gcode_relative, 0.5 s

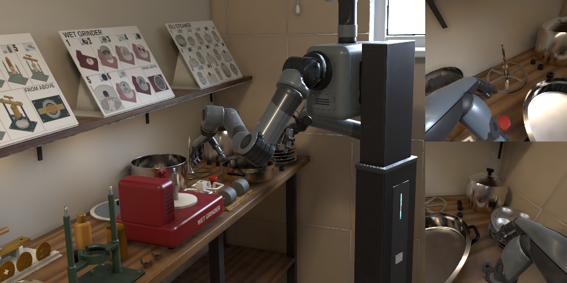R 445 -116 895, 13 36 -92, 88 -47 -6, 31, tips 16 13 124, 26 79 125, 6 44 75, -13 40 67. L 525 223 911, -7 -38 -92, -96 -22 17, 96, tips 17 11 122, 29 -105 124, 6 -106 124, -18 -105 121. Base. Camera -1095 1672 1473, 72 -65 -22, -68 -74 -4

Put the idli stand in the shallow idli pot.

T1 G91 G1 X14.9 Y-13.5 Z52.0 A-2.7 B0.2 C10.5 S45.9
T1 M100 (thumb) 0.0 -6.0 0.0
T1 M100 (index) 1.0 6.0 0.0
T2 G91 G1 X74.1 Y-11.6 Z-10.9 A1.4 B-3.8 C6.4 S56.8
T2 M100 (thumb) 0.1 -12.0 0.1
T2 M100 (index) -1.0 16.3 0.1
T2 M100 (middle) 0.0 16.9 0.0
T2 M100 (ring) 0.7 10.8 -0.1
